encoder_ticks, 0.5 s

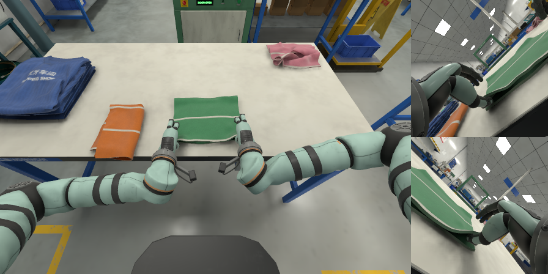R joints 71 48 -96 122 16 -114 149, 511 -109 839, 67 0 -75, 75 0 67, 40, tips 13 13 105, 18 65 106, 3 65 105. L joints 43 42 -69 125 -2 -103 119, 488 97 840, 67 0 -74, -74 0 -67, 41, tips 13 -12 105, 18 -66 105, 3 -65 105. Torso joints 199. Base. Head 0 46. Camera 166 0 1306, 56 0 -83, 0 -100 0
2857,2589,955,3437,2231,754,3742,40,13,13,105,18,65,106,3,65,105,2542,2522,1266,3465,2022,876,3400,41,13,-12,105,18,-66,105,3,-65,105,199,0,0,2048,2048,2568

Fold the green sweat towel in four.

2870,2645,952,3557,2277,750,3712,41,13,13,105,18,65,106,3,66,105,2526,2520,1317,3554,2140,812,3339,41,13,-12,104,18,-66,105,3,-65,105,199,0,0,2048,2048,2567
